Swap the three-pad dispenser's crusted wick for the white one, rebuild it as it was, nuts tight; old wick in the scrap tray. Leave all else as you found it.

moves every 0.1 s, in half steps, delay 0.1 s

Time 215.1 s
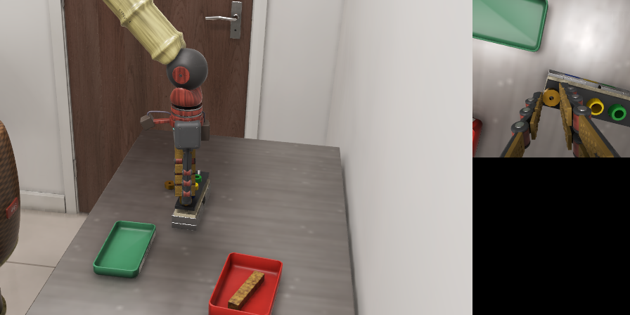C526 R488666534500600500504500600024e408530552

R499496502500566500500
hold
R499496502501504498500
hold
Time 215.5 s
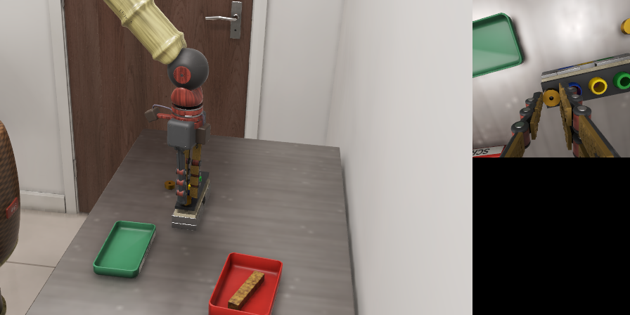C526 R488666534499600500533500595024e408530552

hold
R500496500500500500511
hold
hold
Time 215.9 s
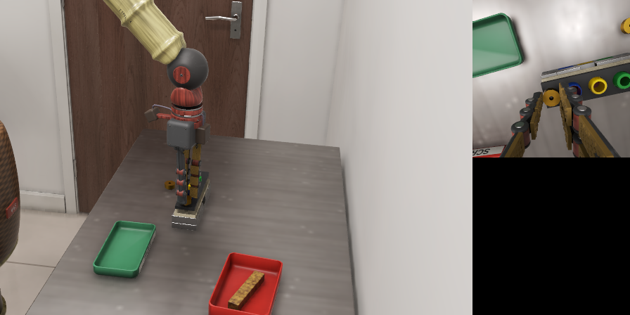C526 R488666534499600500533500594026e408530552

hold
hold
hold
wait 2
R495488504
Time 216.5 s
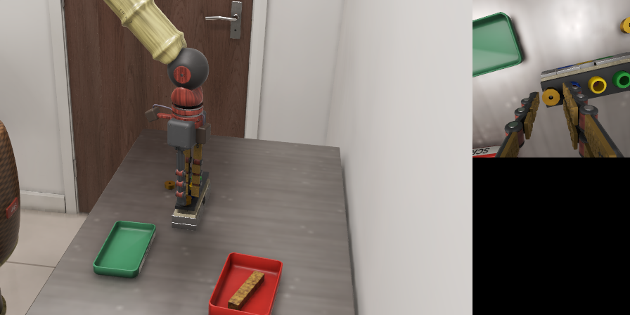C526 R488666535500600500533500595036e408530552

R493476508500498500503
R491460520500488500500
R485454535500476500500
R481456556500454500500
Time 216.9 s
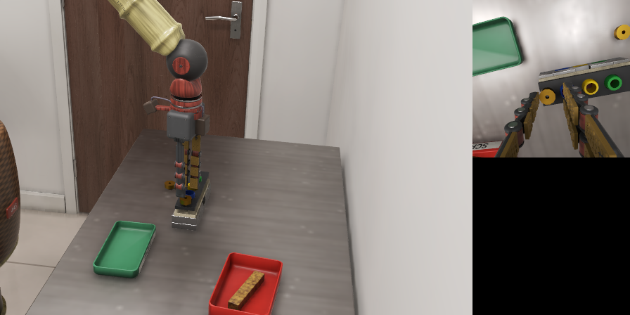C526 R486659540500600500521500598038e404526555

R474466573500434500500
R469480586502418501500
R467492594502410501500
R466502596500410500500
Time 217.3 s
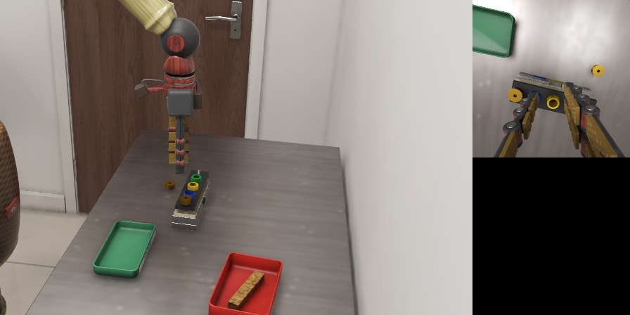C526 R480656558500600500462500592038e398521563

R467512594500416500500
R471530580502430501500
R478546561502446501500
R486562538502464501500
